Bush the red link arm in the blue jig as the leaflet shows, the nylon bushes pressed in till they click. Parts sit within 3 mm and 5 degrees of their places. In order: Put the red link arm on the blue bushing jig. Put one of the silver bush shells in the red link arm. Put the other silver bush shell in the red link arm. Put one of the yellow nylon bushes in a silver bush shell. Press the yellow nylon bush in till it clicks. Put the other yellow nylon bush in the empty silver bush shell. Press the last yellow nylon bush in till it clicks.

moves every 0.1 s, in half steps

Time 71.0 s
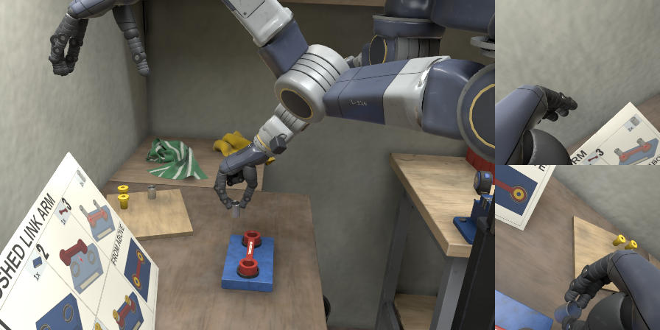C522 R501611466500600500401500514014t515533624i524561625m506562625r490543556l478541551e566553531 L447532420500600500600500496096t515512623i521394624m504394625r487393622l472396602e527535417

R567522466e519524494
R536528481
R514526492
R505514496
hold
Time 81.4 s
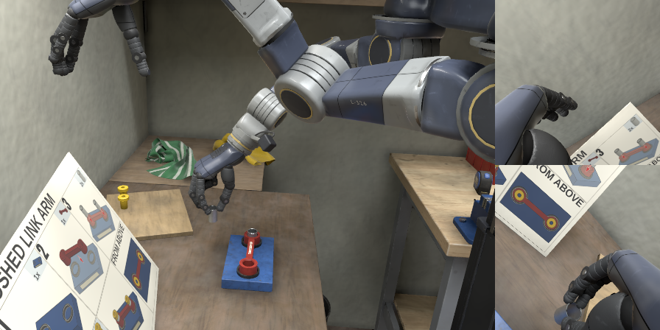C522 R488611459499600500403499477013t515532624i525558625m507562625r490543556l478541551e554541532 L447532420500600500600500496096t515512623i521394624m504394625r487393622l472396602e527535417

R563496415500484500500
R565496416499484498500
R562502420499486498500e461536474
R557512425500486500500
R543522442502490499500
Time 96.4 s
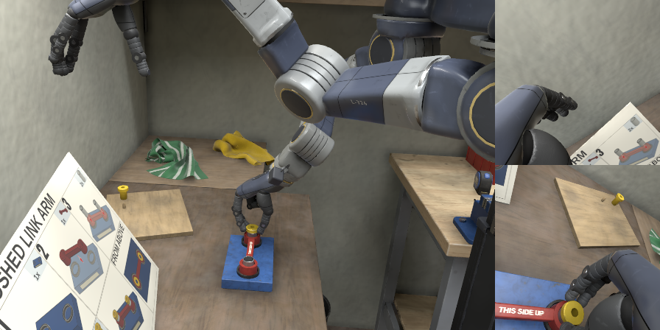C522 R507623463500600500412500547022t514526624i524562626m506564625r490542556l478542551e551559525 L447532420500600500600500496096t515512623i521394624m504394625r487393622l472396602e527535417

Rt500497500i500504500m500504500
Rt500494500i500509500m500507500r500499502l500499501
Rt501497500m500505500r500497503l500500503
Ri500505499r500499506l500499503
Rt500501500i500501499r500499504l501498506
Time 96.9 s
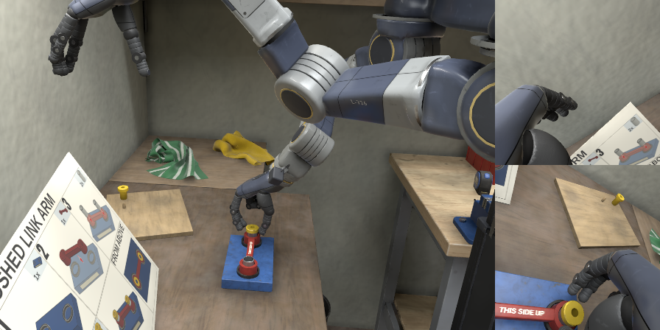C522 R507623463500600500412500547035t515521624i524572626m506572625r490540561l478541554e551559525 L447532420500600500600500496096t515512623i521394624m504394625r487393622l472396602e527535417

Rt500501500r500500503
R501494498r500500502l500500503
R503484497r500500502l500500502e492492502
R501478498r500500502
R498478501r500500502
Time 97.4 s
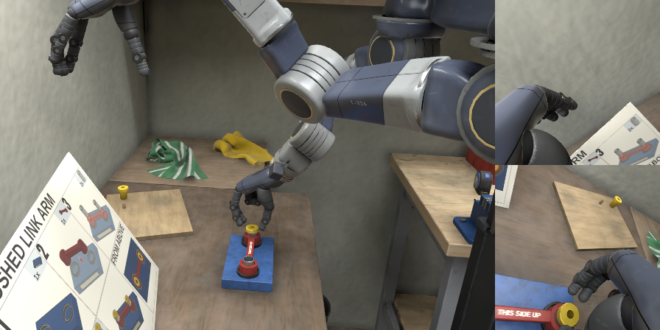C522 R507620463500600500412500547034t515522624i524572625m506572625r490540564l478539559e550558525 L447532420500600500600500496096t515512623i521394624m504394625r487393622l472396602e527535417

R493484504r500500502
R482494511
R479502512
R486504508
R493504504
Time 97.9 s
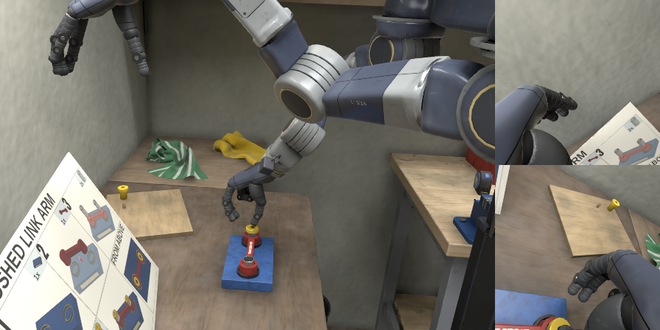C522 R503619466500600500412500547034t515522624i524572625m506572625r490540566l478539559e550556526 L447532420500600500600500496096t515512623i521394624m504394625r487393622l472396602e527535417

hold
hold
hold
R501502498
R501508498
R501512498
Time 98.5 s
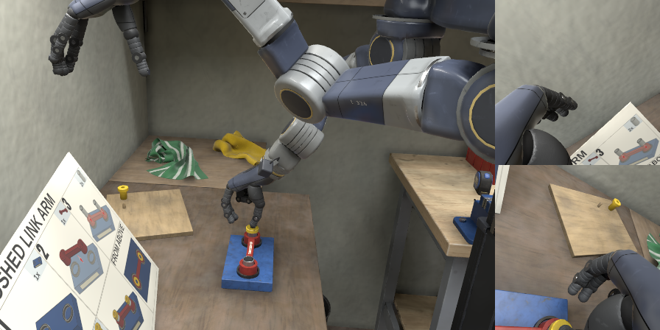C522 R503620466500600500412500547034t515522624i524572625m506572625r490540566l478539559e551556526 L447532420500600500600500496096t515512623i521394624m504394625r487393622l472396602e527535417

R502512499
R504516499
R502520499
R500524500t501499501
R501524502
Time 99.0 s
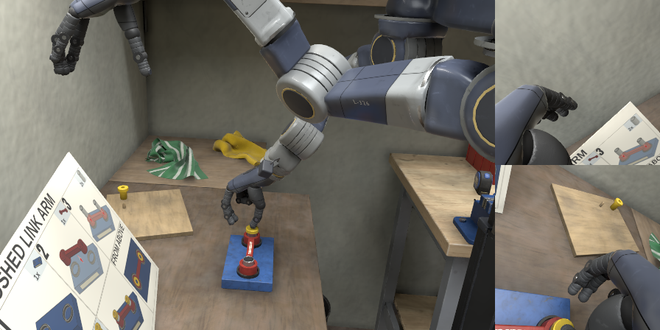C522 R503621465500600499412501547033t513523623i524572625m506572625r490540566l478539559e551556526 L448531420500600500600500496096t515512623i521394624m504394625r487393622l472396602e527535417

R502526501
Rt502498502
Rt503498502
Rt503497502
hold
Rt504496502
hold
R500496500502500501500t504494502i500501500m500501500
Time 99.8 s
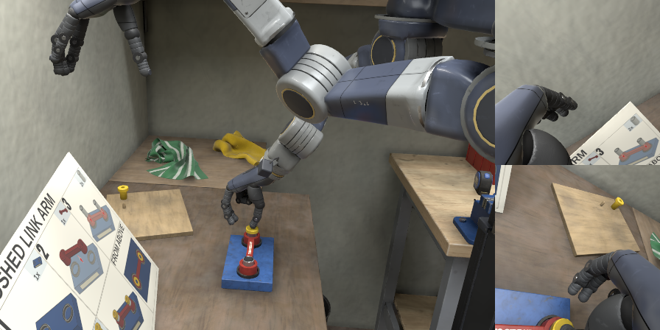C522 R503621465502600498412502547032t515524624i524572625m506572625r490540566l478539559e551556526 L448532420500600500600500496096t515512623i521394624m504394625r487393622l472396602e527535417

R502488499503502503500t504494502
R502476499506502505500t501497500
R506460498t498501499
R486452508503500503500t498502499
R455454530503500503500e498460513
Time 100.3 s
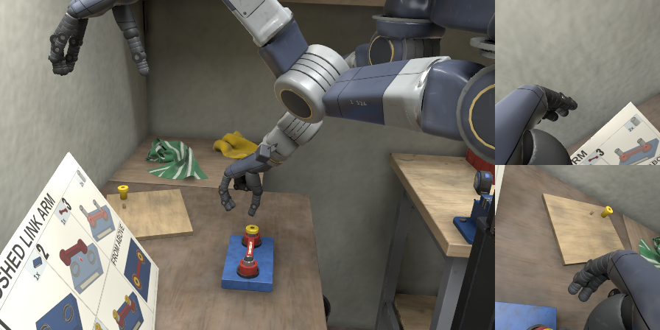C522 R500612467499600501412499547037t516520625i524572625m506573625r490540566l478539559e551554527 L447531420500600500600500496096t515512623i521394624m504394625r487393622l472396602e527535417

R428468548e501454516
R414484556e504464513
R411494559e500474508
R411498559e495478506
R413498559e487482500
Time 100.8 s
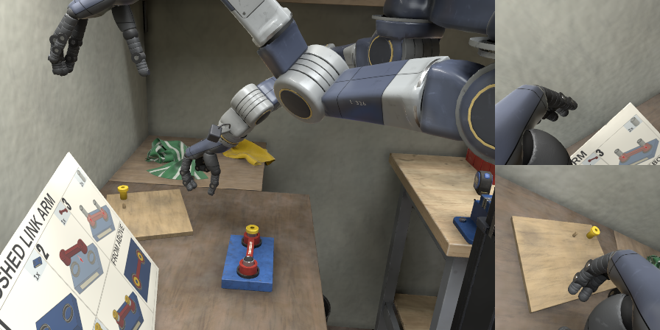C522 R476609484500600501412499547037t516520625i524572625m506573625r490540566l478539559e550545530 L447532420500600500600500496096t515512623i521394624m504394625r487393622l472396602e527535417

R413498559e482486497
R413498559e475490493
R411498559e470490490
R411500559e464492485
R413500559e461498480
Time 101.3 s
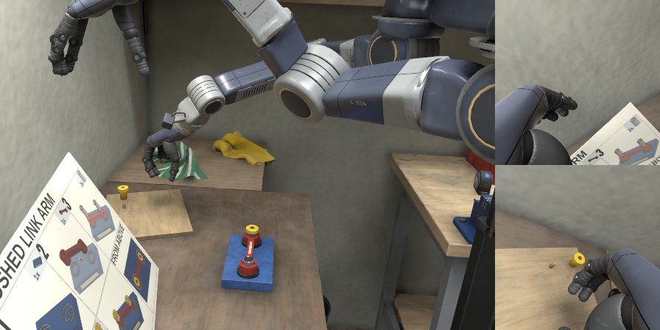C522 R451609501500600501412499547037t516520625i524572625m506573625r490540566l478539559e543541528 L447532420500600500600500496096t515512623i521394624m504394625r487393622l472396602e527535417

R413500559e455498475
R413500559e449500469
R414502556e445506462
R418510555e440512453
R436520544e449516452
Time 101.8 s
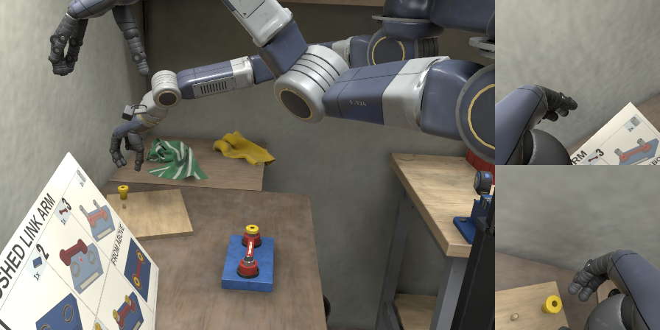C522 R427610517500600501412499547037t516520625i524572625m506573625r490540566l478539559e529542519 L447532420500600500600500496096t515512623i521394624m504394625r487393622l472396602e527535417

R464528525
R486526510
R498514501502500501500
hold
hold
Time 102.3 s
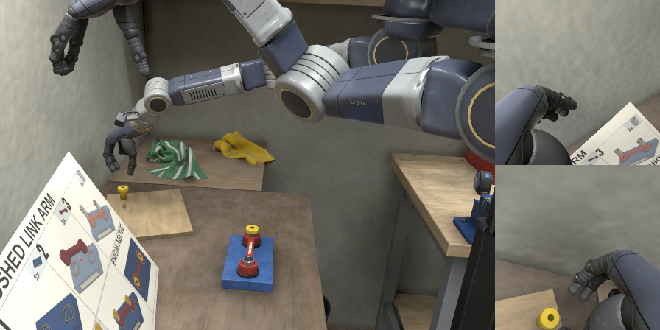C522 R423614520499600502412498547037t516520625i524572625m506573625r490540566l478539559e524545514 L447532420500600500600500496096t515512623i521394624m504394625r487393622l472396602e527535417

hold
R503516495
R502532493498498499500
R502544493
R501546496
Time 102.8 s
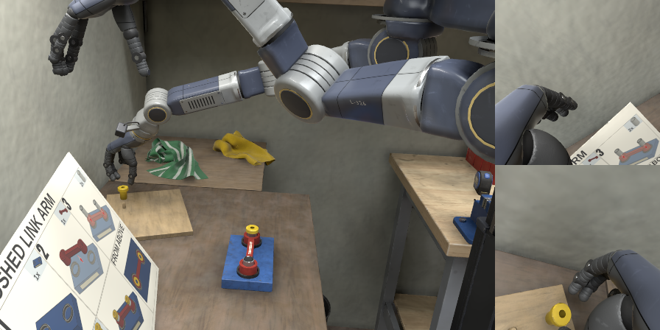C522 R423623519500600500411500547037t516520625i524572625m506573625r490540566l478539559e523548511 L447532420500600500600500496096t515512623i521394624m504394625r487393622l472396602e527535417

R503538495500500500500
R503524497
R503510497
hold
hold
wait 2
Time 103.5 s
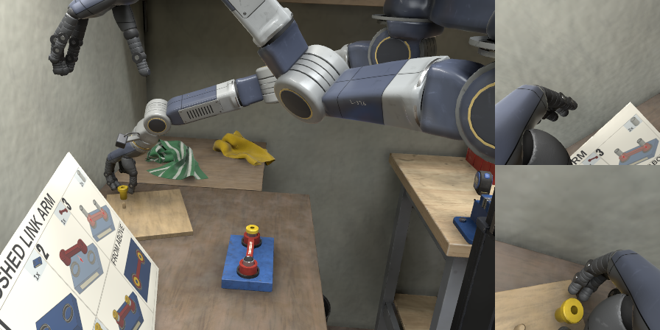C522 R423627519500600500412500547037t516520625i524572625m506573625r490540566l478539559e522552508 L447532420500600500600500496096t515512623i521394624m504394625r487393622l472396602e527535417

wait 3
Rt499506500i500496500m500495500
hold
Rt500506500i500496500m500495500
Rt500505500i500496500m500495500
Rt500505500i500496500m500495500
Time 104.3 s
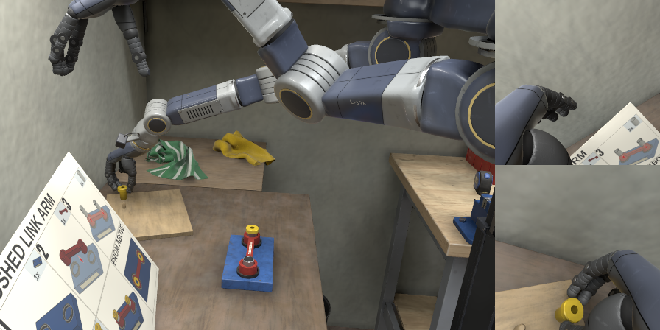C522 R423627519500600500412500547026t515527625i524568625m506567625r490540566l478539559e522552508 L447532420500600500600500496096t515512623i521394624m504394625r487393622l472396602e527535417

Rt500505500i500496500m500495500
Rt500500499i500495500m500500499
Rt500506498i500499499m500497498
Rt501515496i499496499m500494498r500501498l501500498
Rt502518495i499495498m500493498r500500497
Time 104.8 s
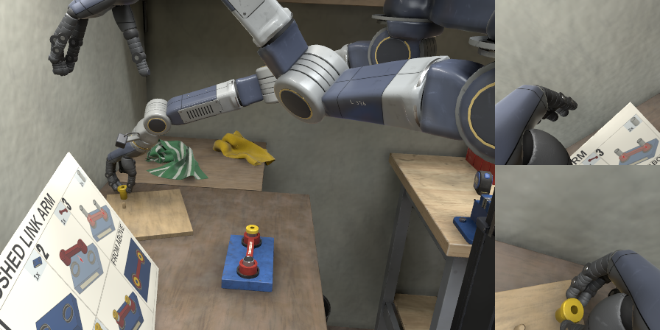C522 R423627519500600500412500547021t515529624i524565625m506565625r490540565l479539559e522552508 L447532420500600500600500496096t515512623i521394624m504394625r487393622l472396602e527535417

R504488499t501515496r500500497l501500497
R504474499i499493498m500492497r500500497
R507458494r500500497l501500498e503476516
R511446488r500500497l500500498
R526444476498494501500
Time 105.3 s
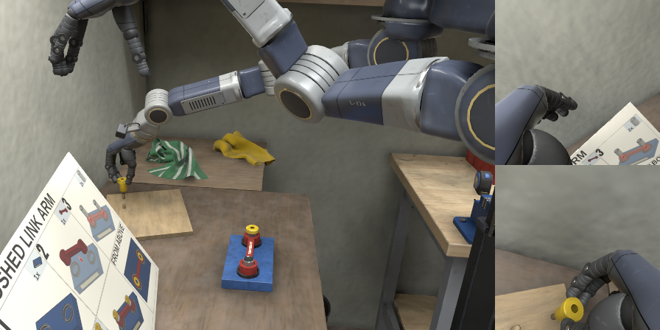C522 R424620518500600500412500547020t515530624i524565625m506565626r490540561l479540555e524547513 L447532420500600500600500496096t515512623i521394624m504394625r487393622l472396602e527535417

R543454456498486501500t501515496m500491497r500501497l500500498
R561468438500478500500i499492498l500501498
R572480427500472500500t502518495i499491498m499490496r500501498l500501498e549488540
R577488421499470498500t502520493i498491497m499489495r500501498l500501498e547490534
R579490419499470498500e543496527
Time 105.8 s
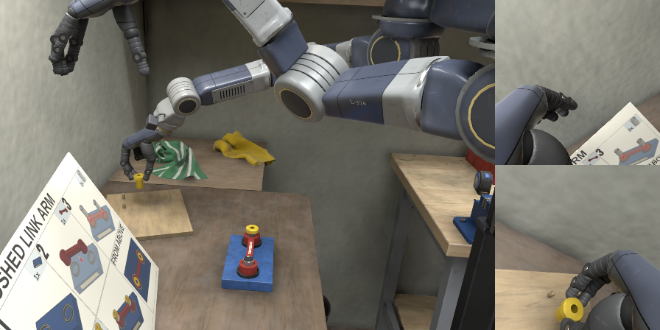C522 R440612502499600500404499527019t515530624i524565625m506564625r490541557l478541552e537543524 L447532420500600500600500496096t515512623i521394624m504394625r487393622l472396602e527535417

R580492418500470500500m500490496r499501499l500501499e542500523
R580494418498472501500r499501499e537500519
R579494421498472499500
R579492421499470498500
R579494419499470498500
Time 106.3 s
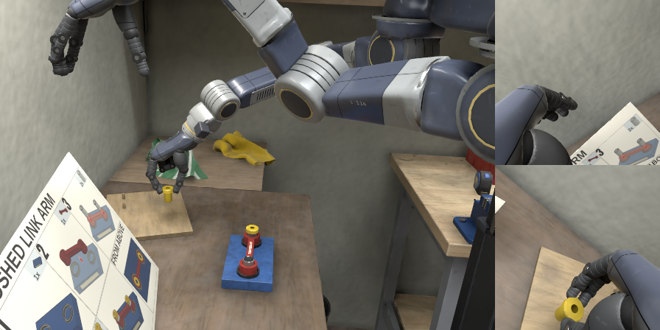C522 R461610480499600500400499500019t515530624i523565625m506564625r490542556l478542551e548543530 L447532420500600500600500496096t515512623i521394624m504394625r487393622l472396602e527535417

R579494419500472500500e514496506
R579492421500472500500e509496504
R579492421499472498500e507502502
R579494421499472498500e502506499
R579494421500472500500e495506497
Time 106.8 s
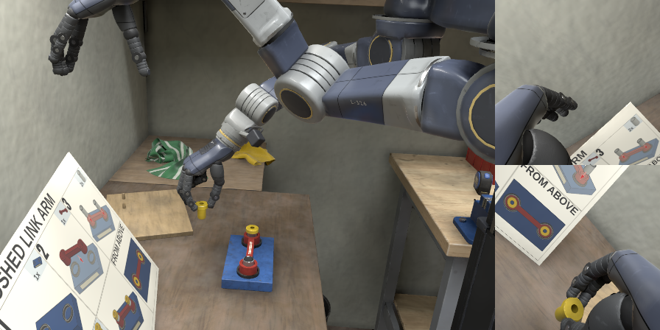C522 R483609459500600500404500474019t515530624i523565625m506564625r490542556l478542551e552544531 L447532420500600500600500496096t515512623i521394624m504394625r487393622l472396602e527535417

R577494421500470500500
R576494424500470500500
R571500429500472500500
R563508436499476498500
R548520451499484498500
